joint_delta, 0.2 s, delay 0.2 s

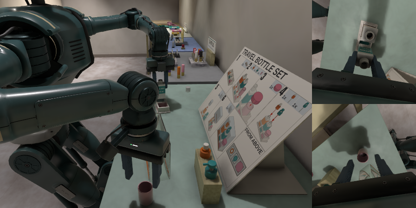R joints 88 98 -96 126 -95 84 -31, 295 -416 78, -1 -1 -100, -86 51 0, 56. L joints 95 26 -99 105 92 -82 -10, 419 56 98, 2 -1 -100, 100 1 2, 35. Torso joints 398. Base. Camera 283 -741 428, 13 88 -46, 99 -15 -2

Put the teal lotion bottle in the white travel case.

R500502500499500500498500 L494502496500493505492497 B500500500
